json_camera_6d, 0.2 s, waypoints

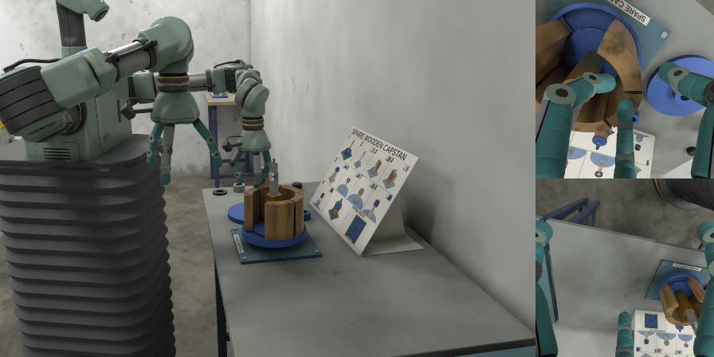R -179 -26 989, 0 95 31, 12 -30 94, 142, tips 0 -82 147, 71 41 147, -71 41 147. L -35 7 1382, 3 95 30, -94 -8 34, 40, tips 0 45 147, 17 -10 147, -17 -9 146. Base. Camera 599, 0 -95 -30
{"right": {"position": [-0.179, -0.026, 0.989], "rotation": [-0.992, -0.035, 0.118, 0.123, -0.303, 0.945], "gripper": 0.142, "thumb": [0.000, -0.082, 0.147], "index": [0.071, 0.041, 0.147], "middle": [-0.071, 0.041, 0.147]}, "left": {"position": [-0.035, 0.007, 1.382], "rotation": [-0.343, 0.290, -0.893, -0.939, -0.075, 0.336], "gripper": 0.040, "thumb": [0.000, 0.045, 0.147], "index": [0.017, -0.010, 0.147], "middle": [-0.017, -0.009, 0.146]}, "base": [0.000, 0.000, 0.000]}

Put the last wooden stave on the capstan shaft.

{"right": {"position": [-0.178, -0.027, 0.989], "rotation": [-0.992, -0.035, 0.118, 0.123, -0.301, 0.946], "gripper": 0.142, "thumb": [0.000, -0.082, 0.147], "index": [0.071, 0.041, 0.147], "middle": [-0.071, 0.041, 0.147]}, "left": {"position": [-0.032, -0.017, 1.440], "rotation": [-0.310, 0.285, -0.907, -0.950, -0.074, 0.302], "gripper": 0.040, "thumb": [0.000, 0.046, 0.147], "index": [0.017, -0.009, 0.146], "middle": [-0.017, -0.009, 0.147]}, "base": [0.000, 0.000, 0.000]}
